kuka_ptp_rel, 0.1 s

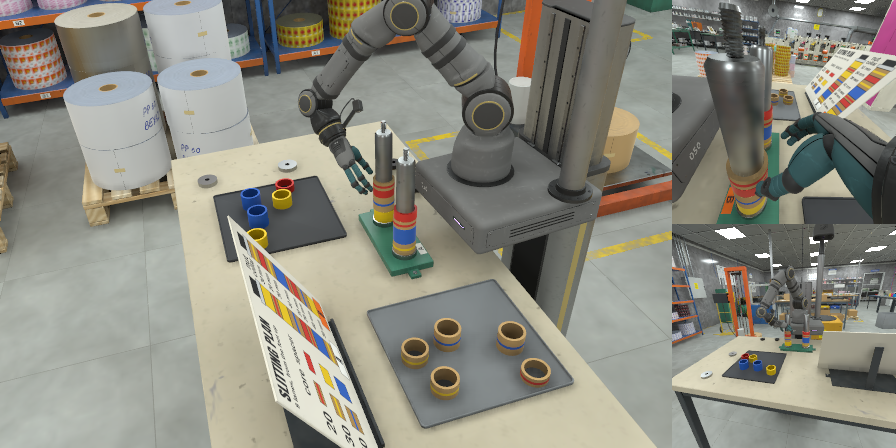R joints 30 33 -8 110 34 84 -107, 302 -81 927, -55 27 -79, 44 90 0, 64, tips 12 1 104, 18 77 105, 3 77 105. Torso joints 570. Base. Camera 740 984 1646, -25 -77 -59, -93 35 -5

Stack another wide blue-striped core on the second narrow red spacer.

PTP_REL {A1 -2.39, A2 0.12, A3 1.58, A4 -0.16, A5 0.99, A6 -1.06, A7 2.03}
GRIP(64.0)
